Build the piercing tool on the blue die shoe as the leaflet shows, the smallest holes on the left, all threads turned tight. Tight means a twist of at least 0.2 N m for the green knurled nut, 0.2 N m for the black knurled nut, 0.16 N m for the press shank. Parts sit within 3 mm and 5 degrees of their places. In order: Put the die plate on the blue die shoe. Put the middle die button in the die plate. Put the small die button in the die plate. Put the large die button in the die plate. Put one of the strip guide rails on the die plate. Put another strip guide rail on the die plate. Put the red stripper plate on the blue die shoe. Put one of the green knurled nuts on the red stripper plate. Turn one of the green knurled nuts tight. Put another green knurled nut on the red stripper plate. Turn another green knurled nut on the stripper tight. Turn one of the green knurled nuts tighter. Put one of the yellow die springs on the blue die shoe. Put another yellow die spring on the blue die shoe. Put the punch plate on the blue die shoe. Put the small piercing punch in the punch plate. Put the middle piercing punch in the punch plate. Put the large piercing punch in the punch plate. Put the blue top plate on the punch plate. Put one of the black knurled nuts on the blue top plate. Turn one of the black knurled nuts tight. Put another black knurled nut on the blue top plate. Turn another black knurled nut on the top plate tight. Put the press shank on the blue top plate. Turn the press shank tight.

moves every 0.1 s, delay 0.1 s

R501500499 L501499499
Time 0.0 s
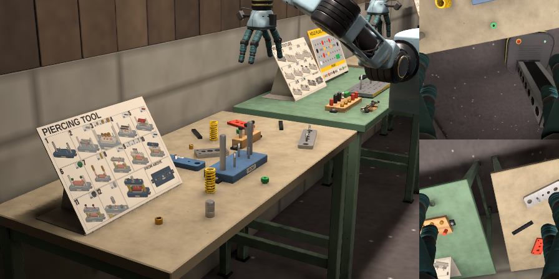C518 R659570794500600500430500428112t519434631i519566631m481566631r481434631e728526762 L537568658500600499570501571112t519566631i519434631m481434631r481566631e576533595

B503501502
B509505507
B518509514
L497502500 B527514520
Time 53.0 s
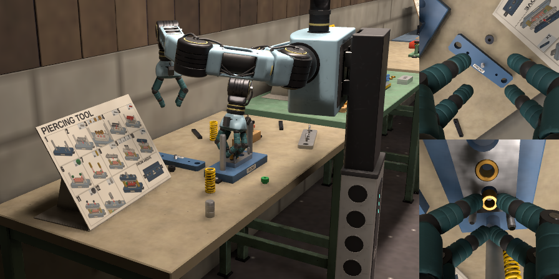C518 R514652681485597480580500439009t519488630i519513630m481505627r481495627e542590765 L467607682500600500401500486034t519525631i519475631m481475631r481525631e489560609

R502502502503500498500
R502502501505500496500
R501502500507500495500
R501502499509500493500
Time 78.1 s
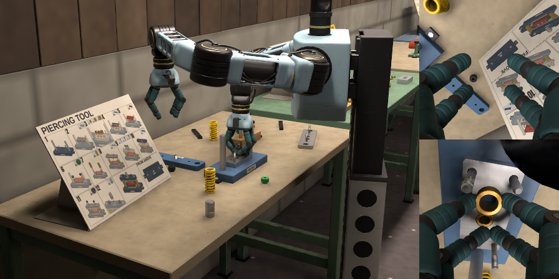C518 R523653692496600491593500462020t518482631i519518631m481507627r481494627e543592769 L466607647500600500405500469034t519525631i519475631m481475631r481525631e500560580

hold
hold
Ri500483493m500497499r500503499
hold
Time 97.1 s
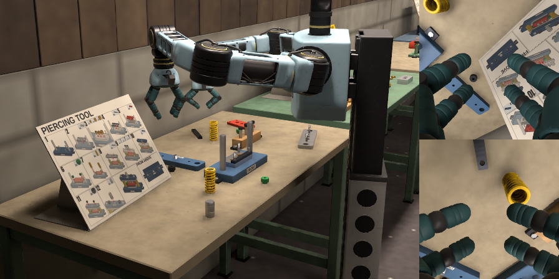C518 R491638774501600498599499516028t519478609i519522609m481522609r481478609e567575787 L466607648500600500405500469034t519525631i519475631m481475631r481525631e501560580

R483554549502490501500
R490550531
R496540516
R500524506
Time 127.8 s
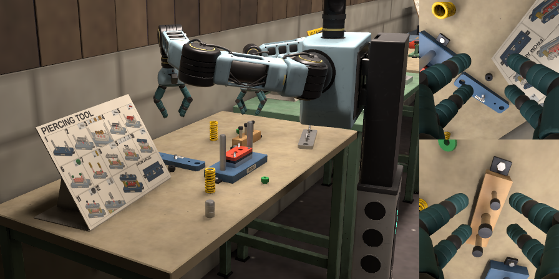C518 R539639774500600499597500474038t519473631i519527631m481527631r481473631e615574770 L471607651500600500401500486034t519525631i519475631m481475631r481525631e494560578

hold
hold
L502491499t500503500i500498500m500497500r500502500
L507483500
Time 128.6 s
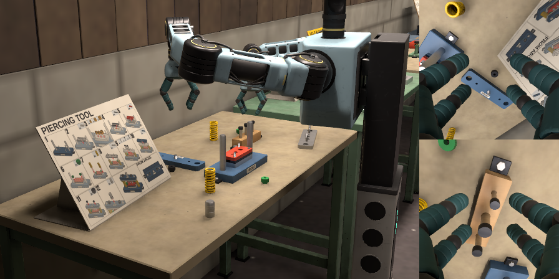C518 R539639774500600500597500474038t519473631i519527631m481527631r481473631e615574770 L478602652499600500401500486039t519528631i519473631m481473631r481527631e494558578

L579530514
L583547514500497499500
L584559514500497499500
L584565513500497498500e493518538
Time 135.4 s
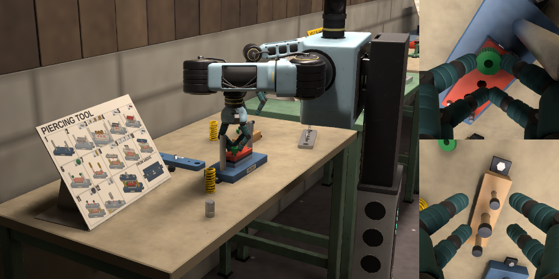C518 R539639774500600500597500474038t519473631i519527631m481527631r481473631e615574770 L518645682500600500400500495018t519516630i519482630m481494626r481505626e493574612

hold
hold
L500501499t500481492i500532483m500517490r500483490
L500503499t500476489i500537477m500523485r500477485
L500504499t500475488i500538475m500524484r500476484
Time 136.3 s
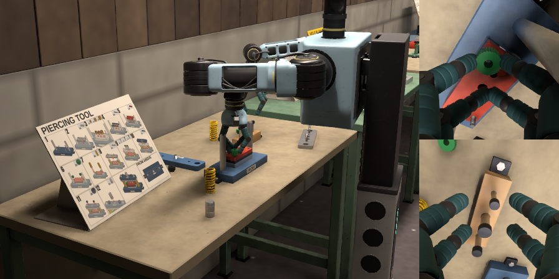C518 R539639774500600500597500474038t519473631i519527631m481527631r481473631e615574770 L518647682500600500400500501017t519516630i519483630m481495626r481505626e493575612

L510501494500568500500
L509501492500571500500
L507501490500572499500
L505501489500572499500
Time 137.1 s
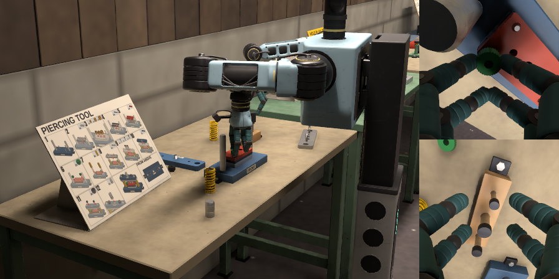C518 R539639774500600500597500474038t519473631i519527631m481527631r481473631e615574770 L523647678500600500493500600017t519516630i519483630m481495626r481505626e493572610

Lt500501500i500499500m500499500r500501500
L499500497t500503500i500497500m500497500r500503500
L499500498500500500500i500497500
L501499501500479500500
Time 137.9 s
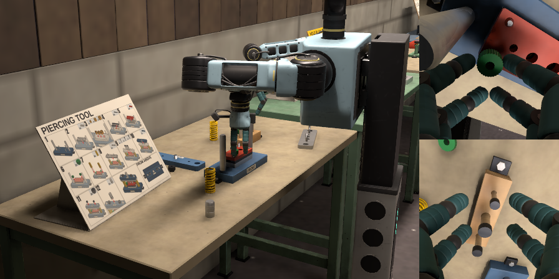C518 R539639774500600500597500474038t519473631i519527631m481527631r481473631e615574770 L523647677500600500509500600025t519520630i519479630m481491627r481508627e493572610

L495500508500429501500m500496501r500504501
L494500507501428501500m500494502r500506502
L493499506501428501500
L491499504500428501500m500497501r500503501
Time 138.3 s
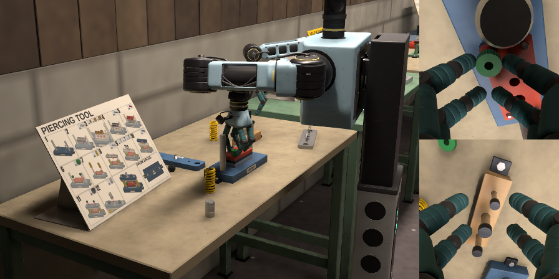C518 R539639774500600500597500474038t519473631i519527631m481527631r481473631e615574770 L521647680500600500437500578024t519520630i519480630m481490627r481510627e493573612

L491499502500432500500t500497501i500503501m500497503r500503503
L493500501500451500500i500498501
L497500500500476500500t500497499i500505499m500502500r500498500
L502500499500511500500t500488495i500520492m500517493r500483493e500496501
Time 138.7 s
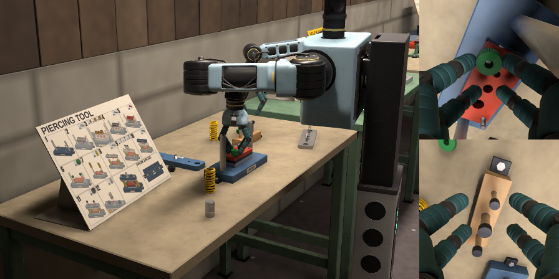C518 R539639774500600500597500474038t519473631i519527631m481527631r481473631e615574770 L518647682500600500400500505023t519519631i519480631m481484630r481516630e493575612

L507500497501540500500t500482492i500531485m500527486r500473486
L510499496501559500500t500485493i500526488m500518490r500482490
L510499494500567500500t500485495i500524490m500512495r500488495
L509499492500570500500t500487496i500520492m500509497r500492497
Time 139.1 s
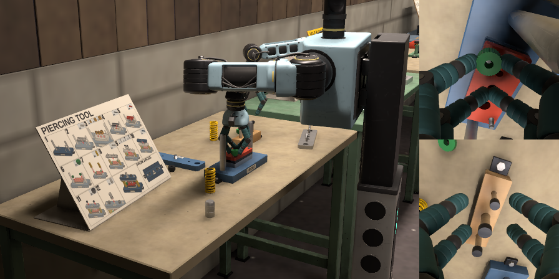C518 R539639774500600500597500474038t519473631i519527631m481527631r481473631e615574770 L519647682500600500403500523018t519517630i519482630m481495626r481505626e493574612

L508499490500571500500t500489496i500518493m500507497r500493497
L506500489500572499500t500490497i500516494m500505498r500495498
L504500488500572499500t500492498i500513496m500502499r500498499
L501500487500572499500t500494498i500511497m500499500r500499500
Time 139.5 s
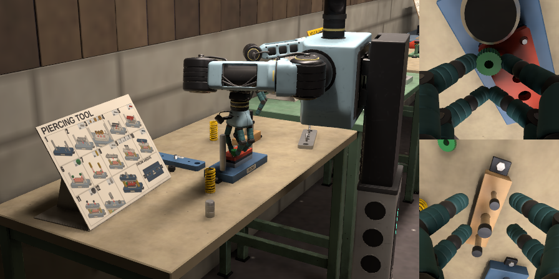C518 R539639774500600500597500474038t519473631i519527631m481527631r481473631e615574770 L522647680499600500455499589019t519517630i519482631m481494627r481506627e493573611

L500500488500568500500t500496499i500508498r500501500e497494492
L499500491500549500500t500498499i500503499m500501500r500499500e499494494
L499500495500524500500t500501500i500499500m500501500r500501500
L500500500500489500500t500502500i500496500m500498500r500502500
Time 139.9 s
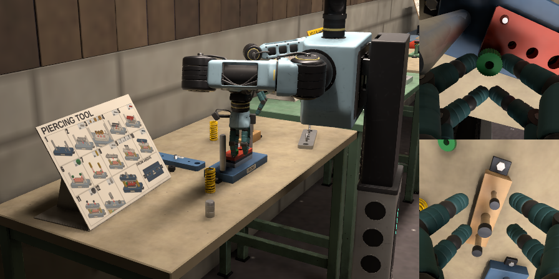C518 R539639774500600500597500474038t519473631i519527631m481527631r481473631e615574770 L523647676500600501527500596020t519518631i519482631m481493628r481507628e493571609

L502500505500461500500t500503500i500496500m500497500r500503500
L501499508500441500500
L500499509500433500500i500501500m500497500r500503500
L498499509500429501500t500499500i500501500m500492502r500508502
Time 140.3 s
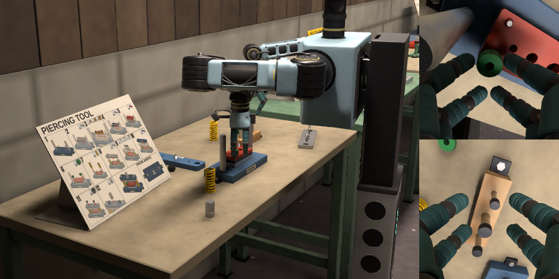C518 R539639774500600500597500474038t519473631i519527631m481527631r481473631e615574770 L523647678500600500500500600027t519522631i519478631m481490628r481510628e493572610

L496500508500429501500t500499500m500491502r500509502
L494500507500428501500m500492502r500508502
L493500506500428500500i500499500m500494501r500506501
L491499504500428500500t500501500m500496501r500504501e501502503
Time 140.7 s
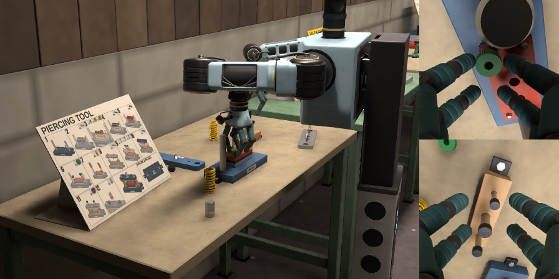C518 R539639774500600500597500474038t519473631i519527631m481527631r481473631e615574770 L521647681500600500429500571026t519521631i519479631m481482630r481518630e493574612

L491499502500432501500t500496500i500504500m500503501r500497501
L493499501500451501500t500494498i500510497m500509498r500491498
Lt500496500i500504500m500503500r500497500
Lt500494498i500511497m500509497r500491497
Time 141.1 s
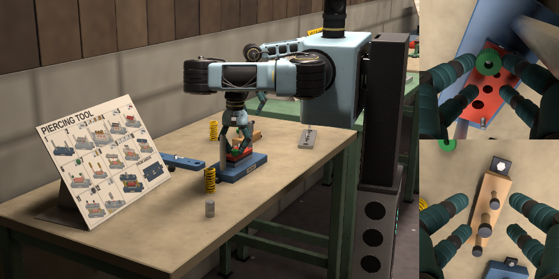C518 R539639774500600500597500474038t519473631i519527631m481527631r481473631e615574770 L518647682500600500400500505022t519519631i519481631m481483631r481517631e493574612

L500500499t500486495i500523491m500518492r500482492
Li500522490
Lt500494498i500512496m500502499r500498499
Lt500497499i500508497m500495502r500505502
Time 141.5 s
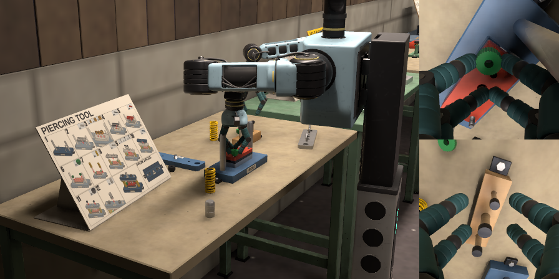C518 R539639774500600500597500474038t519473631i519527631m481527631r481473631e615574770 L518647682499600500400499496019t519517630i519482631m481494626r481506626e493574612

Lt500497499i500507498m500494502r500506502
L502499498500511500500t500497499i500506498m500495502r500505502
L506500498500532500500
L508500497500552499500m500499500r500501500
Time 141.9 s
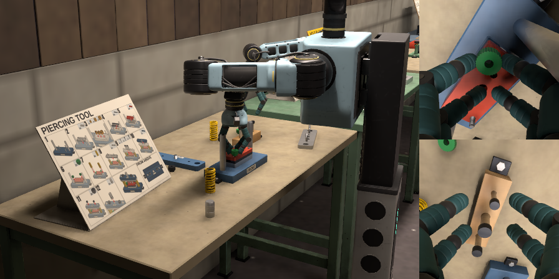C518 R539639774500600500597500474038t519473631i519527631m481527631r481473631e615574770 L518647682499600500400499498020t519518630i519481631m481489628r481511628e493574612

L510500495500565499500i500508497m500501500r500499500
L509499493501570499500t500495499i500510497m500503499r500497499
L508499491501571500500t500493498i500513496m500506498r500494498
L507500490501571500500t500491497i500515494m500507497r500493497
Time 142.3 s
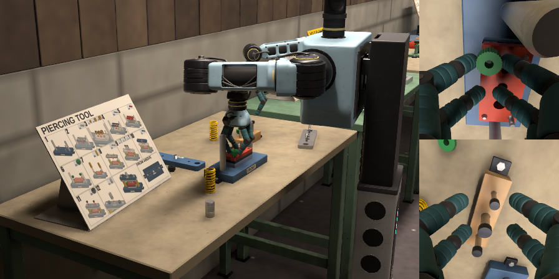C518 R539639774500600500597500474038t519473631i519527631m481527631r481473631e615574770 L521647681500600500418500557020t519518630i519482631m481489629r481511629e493574612

L505500489500571500500i500516494m500506497r500494497
L503500488500572500500t500489496i500518493m500507497r500493497e498493494
L500500487500572499500m500505498r500495498e499491493
L499500489500560499500t500495498i500509497m500502499r500498499e498495493
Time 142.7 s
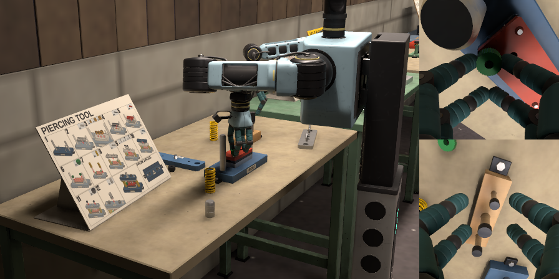C518 R539639774500600500597500474038t519473631i519527631m481527631r481473631e615574770 L523647679500600501473499596019t519517630i519482631m481493627r481507627e493573610

L499499493500538500500t500501500i500499500m500499500r500501500
L499500498500507500500t500502500i500497500m500497500r500503500
L501500503500474500500t500502500i500497500m500497500r500503500
L501500506500449500500
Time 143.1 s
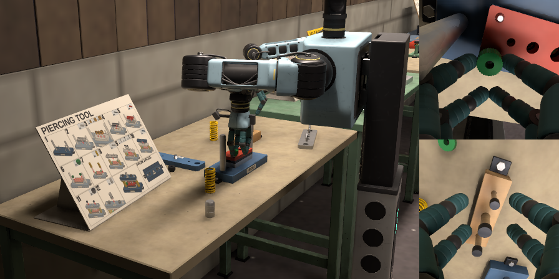C518 R539639774500600500597500474038t519473631i519527631m481527631r481473631e615574770 L523647676500600501532499595022t519519630i519481631m481493627r481507627e492571609

L501499508500436501500t500501500i500499500
L499499509500431501500i500501500
L497499509500429501500i500501500m500496501r500504501
L495500508500428500500i500500501m500492502r500508502e502504507
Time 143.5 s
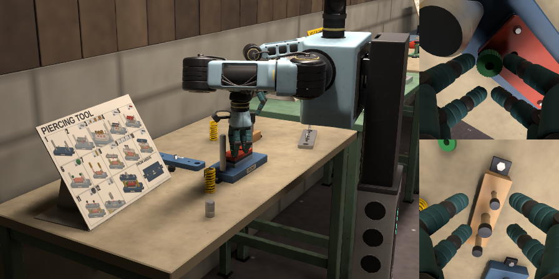C518 R539639774500600500597500474038t519473631i519527631m481527631r481473631e615574770 L522647678500600500481500598026t519521630i519479631m481490627r481510627e493573611

L493500507500428500500i500499500m500491503r500509503e501502504
L492500505500428500500m500493503r500507503
L491499503500429501500m500495502r500505502
L492499501500441501500t500496500i500505500m500501501r500499501
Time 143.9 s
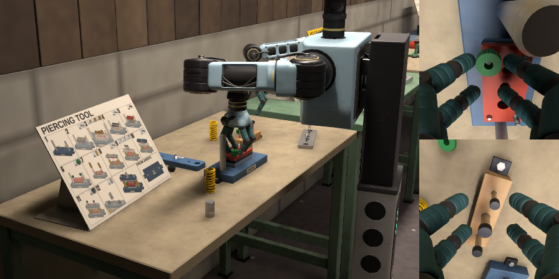C518 R539639774500600500597500474038t519473631i519527631m481527631r481473631e615574770 L520647682500600500412500547026t519521630i519479631m481482630r481518630e493574612

L495499500500462501500t500496501i500504501
L499500499500493500500
L505500498500526500500t500493497i500513495m500511496r500489496
L508500497501551500500t500485493i500525488m500523490r500477490
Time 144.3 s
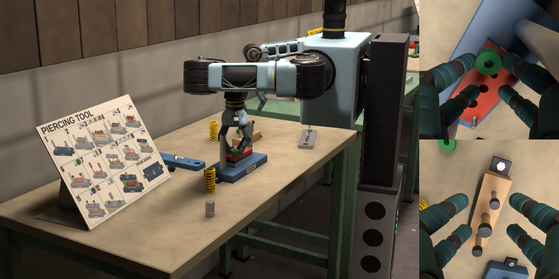C518 R539639774500600500597500474038t519473631i519527631m481527631r481473631e615574770 L518647682500600500400500499022t519519631i519480632m481483631r481518631e493574612

L510500495501564500500t500485493i500526487m500522489r500478489
L509499493500569500500t500488495i500521490m500510495r500490495
L508499491500571500500t500491496i500518492m500505498r500495498
L507499490500572499500t500492497i500516494m500503499r500497499
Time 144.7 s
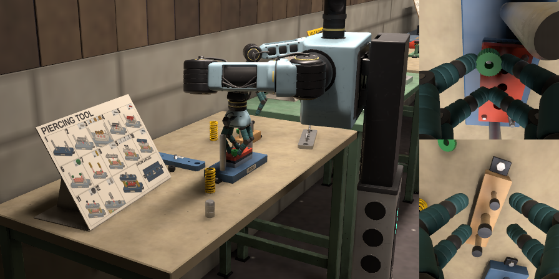C518 R539639774500600500597500474038t519473631i519527631m481527631r481473631e615574770 L520647682499600500413499549018t519517630i519483631m481494626r481506626e493574612

L505499489500572499500i500515494m500502499r500498499e498493494
L503499488500572499500i500514494
L500499488500571500500
L499499489500560500500t500496499i500507498m500501500r500499500
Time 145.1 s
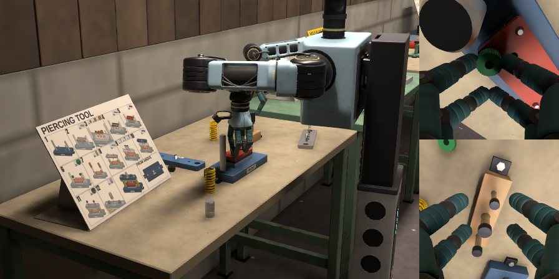C518 R539639774500600500597500474038t519473631i519527631m481527631r481473631e615574770 L523647678500600500483500599019t519518630i519483631m481493627r481507627e493572610

L499499493500538500500t500499500i500500501m500501500r500499500
L500499498500507500500t500502500i500498500m500498500r500502500
L501500503500474500500t500502500i500497500m500497500r500503500
L501500506500449500500
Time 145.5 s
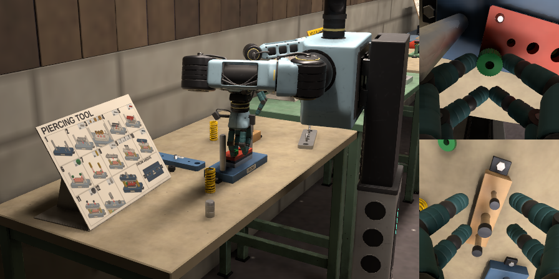C518 R539639774500600500597500474038t519473631i519527631m481527631r481473631e615574770 L522647676500600500532500595021t519519630i519481631m481493627r481507627e492571609

L501500508500436501500
L499499509500431501500
L497499509500429501500m500494502r500506502e502502508
L495500508500428501500m500491503r500509503
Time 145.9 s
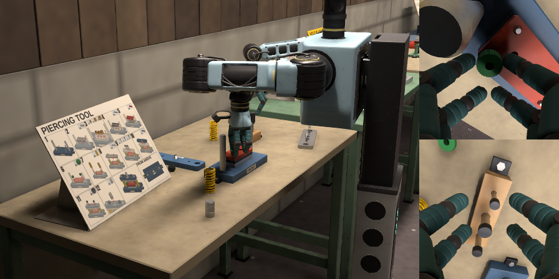C518 R539639774500600500597500474038t519473631i519527631m481527631r481473631e615574770 L522647678500600500481500598025t519521630i519479631m481490627r481510627e493573611

L493500507500428501500m500491503r500509503
L492500505500428500500t500501501m500493502r500507502
L491499503500429501500
L492499501500441501500t500496501i500505500m500502501r500498501
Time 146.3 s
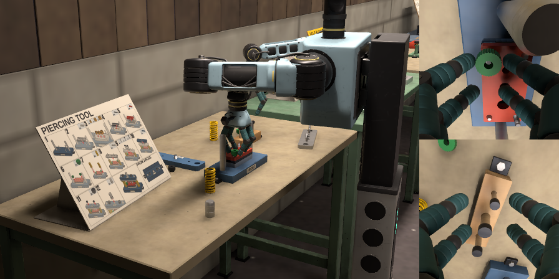C518 R539639774500600500597500474038t519473631i519527631m481527631r481473631e615574770 L521647681500600500417500555025t519521630i519479631m481482630r481518630e494574612

L495499500500462501500t500497499i500505499m500504499r500496499
L500500499501493500500t500489496i500518494m500517494r500483494
L505500498501526500500t500484493i500526488m500525489r500475489
L508500497501551499500i500524489m500519491r500481491
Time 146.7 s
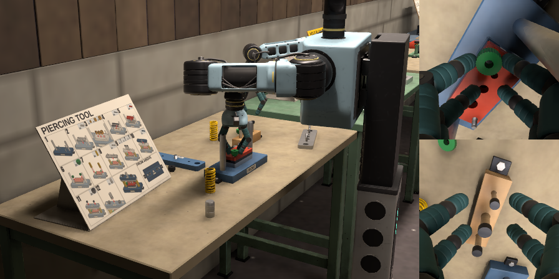C518 R539639774500600500597500474038t519473631i519527631m481527631r481473631e615574770 L518647682499600499400499499020t519518631i519481631m481486629r481514629e493575612

L509499496500564500500i500523490m500510496r500489496
L509499494500569500500t499487496i500521492m500508497r500492497
L509499492500571500500t499489496i500519492m500506497r500494497e499492498
L507499490500572499500t500490497i500518493m500505498r500495498
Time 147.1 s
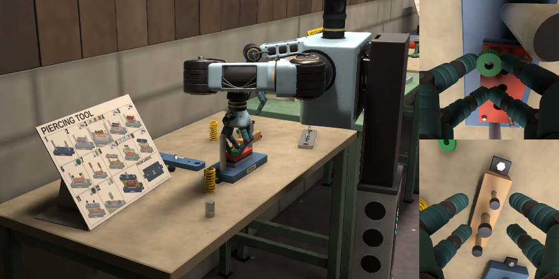C518 R539639774500600500597500474038t519473631i519527631m481527631r481473631e615574770 L520647681500600500413500549019t519517630i519482631m481494627r481506627e493574612

L506500489500572499500t500491498i500516495m500503499r500497499
L503500488500572499500t500493498i500514495m500501500r500499500
L501500488500572500500i500512496m500501500r500500499
L500500489500560500500t500494498i500510496m500499500r500502500
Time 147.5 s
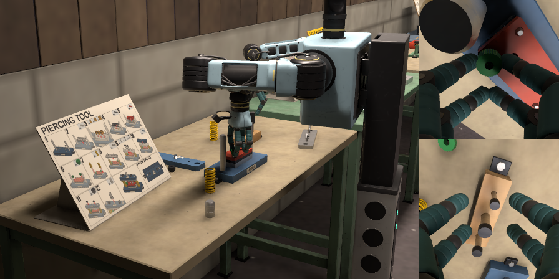C518 R539639774500600500597500474038t519473631i519527631m481527631r481473631e615574770 L522647679500600500473500596019t519518631i519482631m481494627r481506627e493572610

L500500493500539500500t500495499i500509497m500497501r500503501
Lt500496499i500508497
Lt500495499
Lt500496499i500506498m500497501r500503501
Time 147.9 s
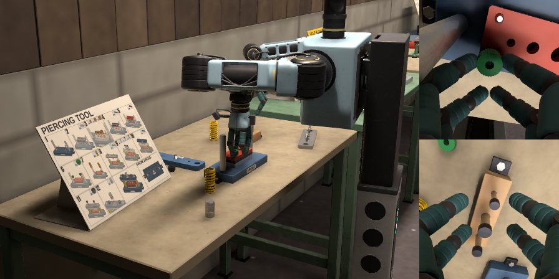C518 R539639774500600500597500474038t519473631i519527631m481527631r481473631e615574770 L522647676500600500533500594020t519518631i519482631m481492628r481509628e492571609

Lt500497499m500497501r500503501
Li500504499r500502501
Lt500499500i500502500m500501500r500499500
L500500499500496500500t500501500i500499500m500501499r500499499
L501500502500477500500t500503500i500497500m500498500r500502500
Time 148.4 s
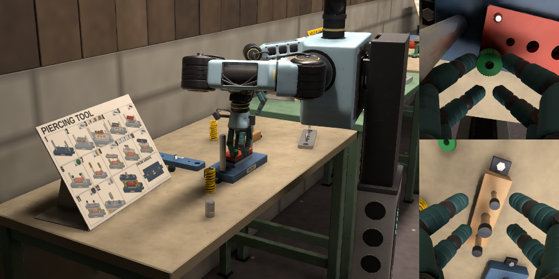C518 R539639774500600500597500474038t519473631i519527631m481527631r481473631e615574770 L522647676500600500536500593021t519519631i519481631m481489629r481512629e492571609

L501500505500456500500t500503500m500497500r500503500
L501499508500440500500
L500499509500433501500m500494501r500506501
L498499509500430501500m500493502r500506502e502502508
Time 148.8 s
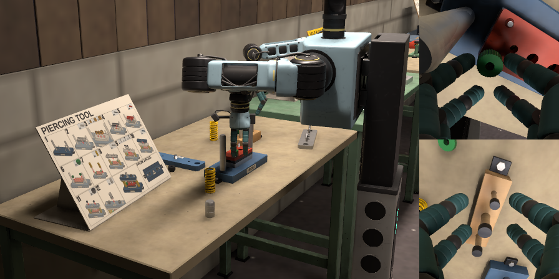C518 R539639774500600500597500474038t519473631i519527631m481527631r481473631e615574770 L522647678500600500500500600027t519522631i519479631m481487629r481513629e493573610

L496500508500429501500r500506502e502500508
L494500507500428501500m500496501r500504501e501501504
L493500506500428501500
L491499504500428501500m500498500r500502500
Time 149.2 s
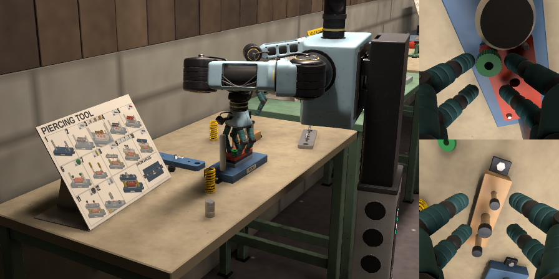C518 R539639774500600500597500474038t519473631i519527631m481527631r481473631e615574770 L521647681500600500429500571028t519522631i519478631m481481631r481519631e493573612

L491499502500432501500t500495500i500505500m500504500r500496500
L493499501501451500500m500504500r500496500
L497499500501476500500t500499500i500502500m500501500r500499500
L502500499501511500500t500495498i500509497m500507498r500493498
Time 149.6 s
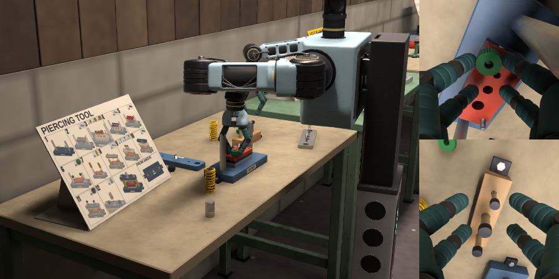C518 R539639774500600500597500474038t519473631i519527631m481527631r481473631e615574770 L519647682500600499401500511023t519520631i519480631m481481631r481519631e493574612

L507500497500540500500t500490496i500517493m500515494r500485494
L509500496500559500500t500488495i500520491m500518492r500482492
L510499494500568500500i500519492m500512495r500488495
L509499492500570500500i500519493m500506498
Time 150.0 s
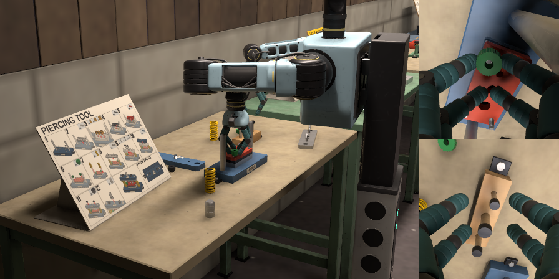C518 R539639774500600500597500474038t519473631i519527631m481527631r481473631e615574770 L520647682500600500405500531019t519517630i519482631m481494627r481506627e493574612

L508499490500571500500t499490497i500518494m500505499r500495499
L506499489500572500500i500517494m500504499r500496499
L504499488500572499500t500491497i500516494m500503499r500497499e498493494
L501500488500572499500t500492498i500514495m500502499r500498499e498493493
